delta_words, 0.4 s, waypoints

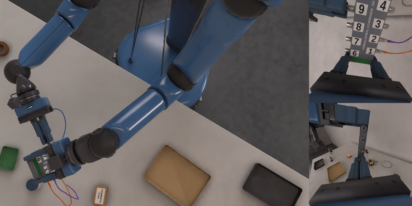R -334 1013 33, 38 19 -91, -92 4 -38, 7. L -333 924 -50, -89 33 -31, 38 19 -91, 60. Base. Camera 1326, 0 99 14, 100 0 0

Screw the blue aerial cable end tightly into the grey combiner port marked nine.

R right 0 tipaway 20 cw 10 tipright 47 close 7 L right 1 up 1 away 1 tipaway 0 close 10 B500500500
